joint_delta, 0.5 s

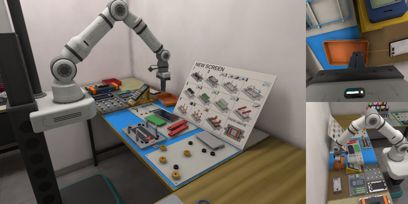R joints 5 44 95 1 42 2, 636 -44 900, 0 1 -100, 12 99 1, 3. Torso joints 543. Base. Camera -90 -1068 1305, 49 79 -37, 84 -54 -3

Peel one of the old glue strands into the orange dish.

R572519494493486482497 B500500500
